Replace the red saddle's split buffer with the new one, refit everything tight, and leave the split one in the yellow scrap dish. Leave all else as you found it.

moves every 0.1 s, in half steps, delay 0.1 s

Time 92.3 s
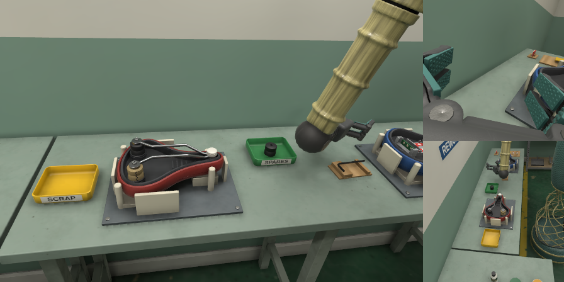C534 R613602443574507567565521427112e606484391

hold
B500500506
B500500520
R496500499 B500500535
B500500542
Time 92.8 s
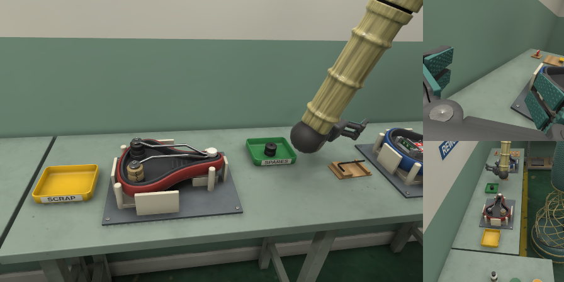C534 R606602444571507570568521430112e602484391

B500500535
B500500518
R506498500
hold
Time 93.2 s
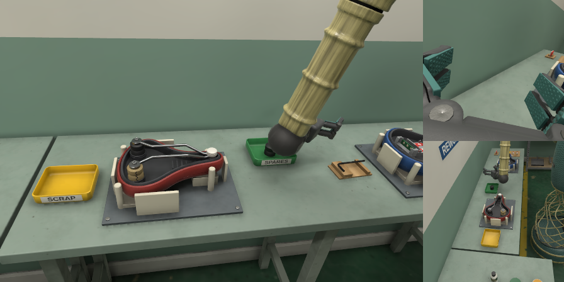C534 R589602444565507576573521435112e589484391

hold
hold
hold
R501500499
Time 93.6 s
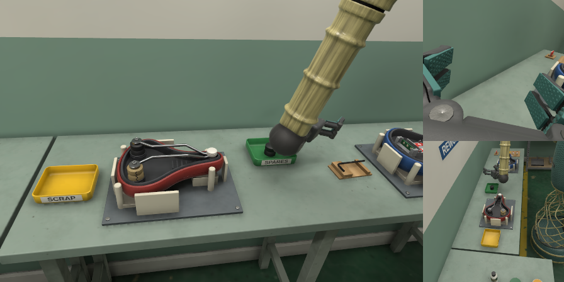C534 R590601444565507576574521435112e589484391

R499502496500502503500
R495506491498504507500
R495508488498506510500e501496499
R497510484498508513500e499494496
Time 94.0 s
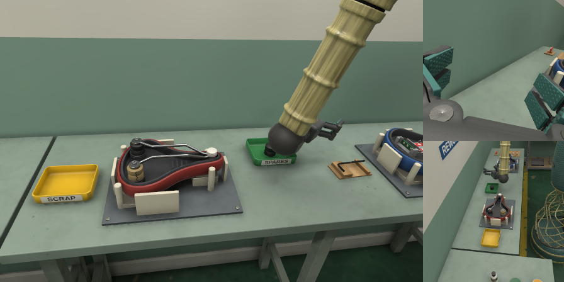C534 R589602443566510575571523434112e590484391

R493512480496508514500e503492497
R490514474495510518500e506492498
R486516469495512521500e506492498
R485518465496516522500e507492499
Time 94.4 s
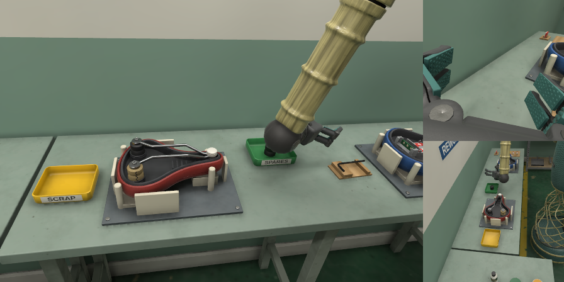C534 R588605438569520569563529428112e590482391

R480520459496518525500e507490499
R476520455494518529500e509488498
R470520449493522531500e510486496
R467518441493524531500e510486496
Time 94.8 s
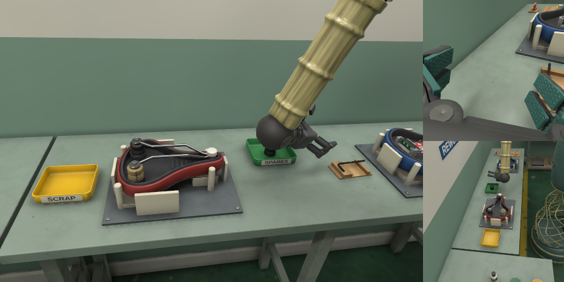C534 R583610428572537559546538420112e591480390

R458518435492526534500e513486496
R453516429492530536500e513484496
R446514422491532538500e513484496
R438510416489534539500e514482495
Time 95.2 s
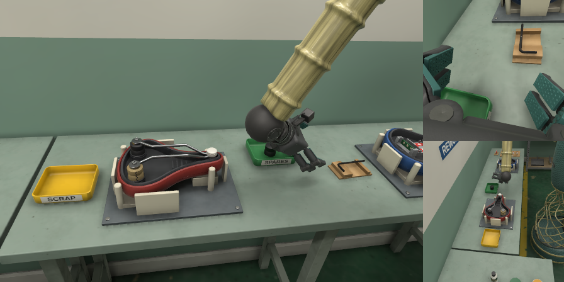C534 R573614413570559541518542411112e593477389

R431504411489538539500e517484495
R425498406488542538500e519484497
R421498402484544539500e517486498
R415498399481546539500e517490501
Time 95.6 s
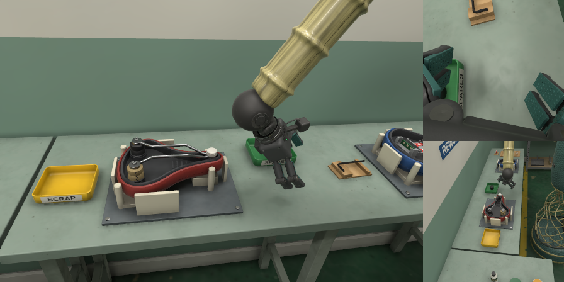C534 R557615393558580517480534408112e596473387

R411496400479548537500e518496505
R408496405475550538500e519502510
R402496414472552538500e519506515
R397490420471556537500e519512518
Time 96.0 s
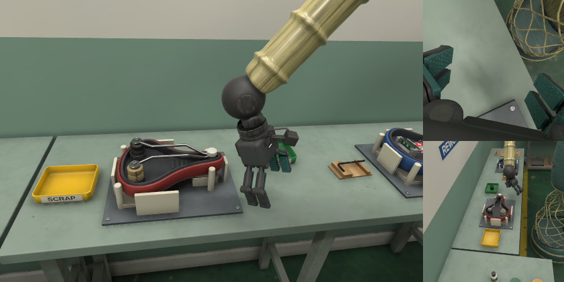C534 R537614372533593486441509419112e598472387

R389480430472558535500e519514518
R383470441472560535500e520516520
R380460452471564534500e520516520
R380452468471566531500e522516518
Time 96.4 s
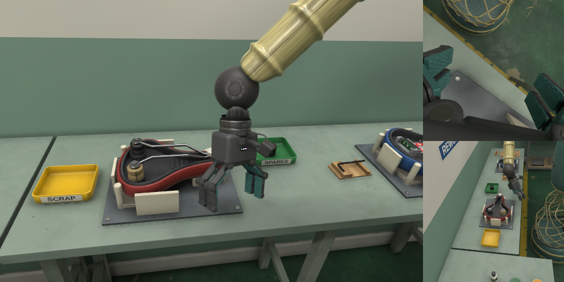C534 R513609357496592460414477454112e601473390

R382444485470568529500e522516518
R385438500469570525500e524516521
R390436518469572522500e521518521
R399436534470572521500e520518520
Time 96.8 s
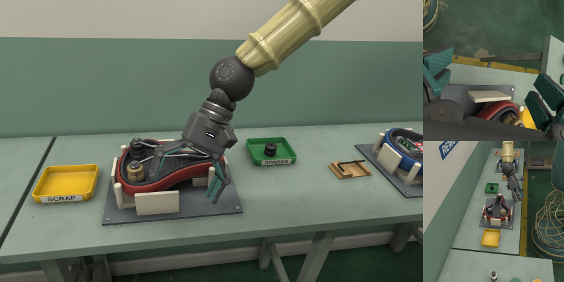C534 R487596355456577454411455509112e604476393

R410436546471572518500e522518518
R422440559469572514500e520520520
R434446570468572510500e520520520
R449454578468572507500
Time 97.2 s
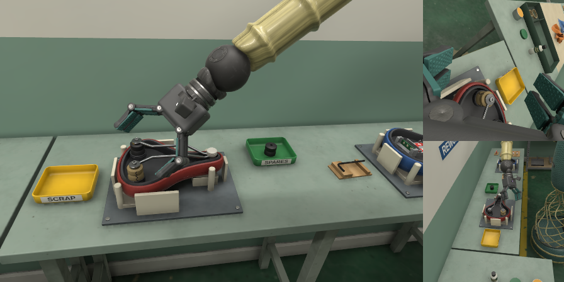C534 R468583366427562470436455562112e607478395

R463462581468572507500e519520518
R477470582470570503500e520522520
R491478583469568498500e519520518
R504488580468566497500e519518515
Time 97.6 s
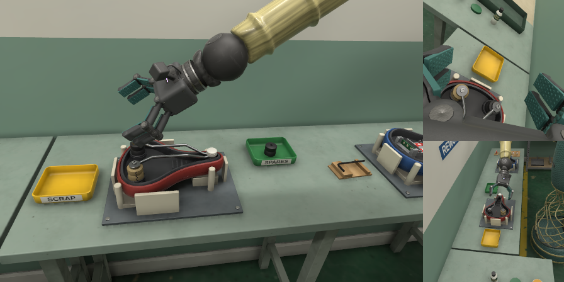C534 R461575383417556499480473594112e610481398

R514496573468564494500e516518515
R524504567469560490500e515518514
R532508560470558487500e513514512
R538514549470556487500e511512509
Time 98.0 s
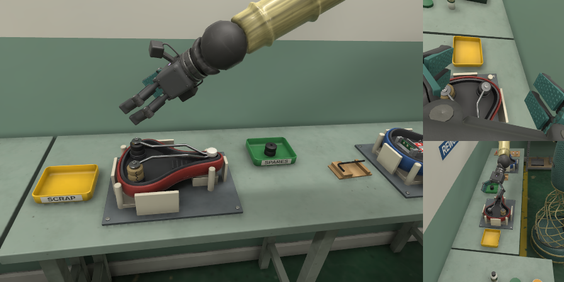C534 R465574399425563522526497597112e614484401

R545516538471552486500e511512509
R548518527471550483500e509510508
R551518519471546483500e508508506
R553518509473542481500e510508505
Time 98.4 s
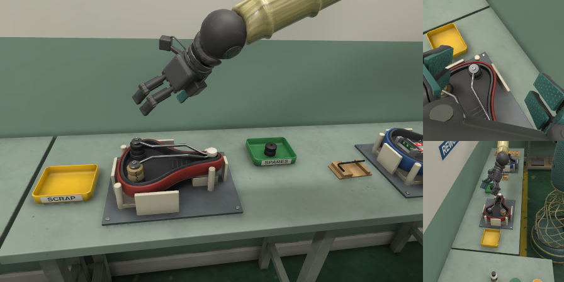C534 R475578406444577531562513578112e616487403

R555518502471540480500e507508505
R553516496473536479500e505508506
R549512489476532479500e505508506
R548510484477530480500e507508505
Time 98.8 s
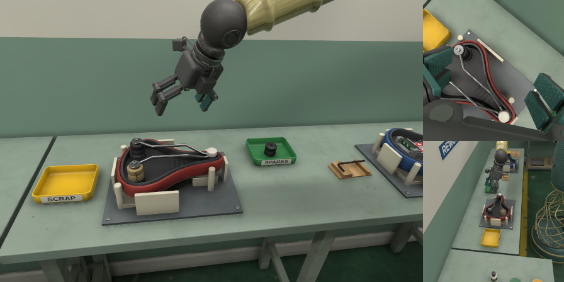C534 R486581406464589527583517553112e619489405

R548508482478528482500e507508505
R544504480478524482500e507508505
R540502478478520482500e504508504
R535500479483518483500e504506504
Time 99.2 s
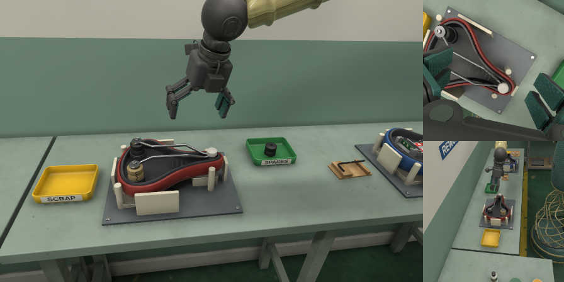C534 R497582402481597517594513532112e621490406

R532498479484514485500e503506503
R528498480485512486500e503506503
R525498483488512487500e500506503
R521496484489510488500
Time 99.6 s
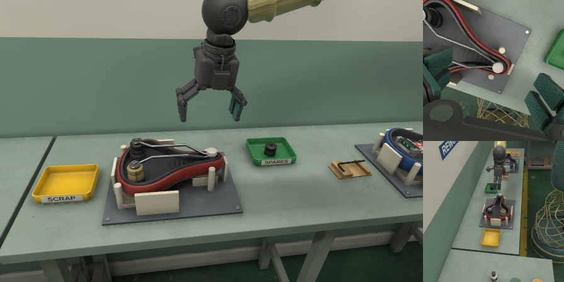C534 R503582398493599507598506520112e622491407

R516496485491506492500
R512496489492504494500
R510498494495504494500
R506498495
